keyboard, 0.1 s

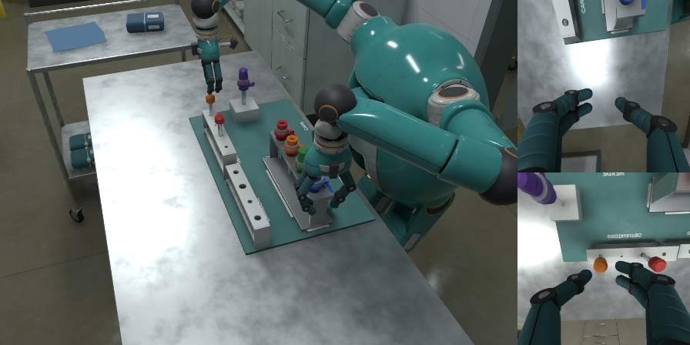R -138 734 1237, 1 100 -1, 34 -1 -94, 33, tips 0 -26 145, 12 24 147, -12 25 147. L 129 694 708, 0 100 0, 99 1 15, 32, tips 0 25 145, 12 -24 147, -12 -24 146. Base. Camera 945, 0 65 76, 100 0 0

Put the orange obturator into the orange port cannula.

R> a1 f1
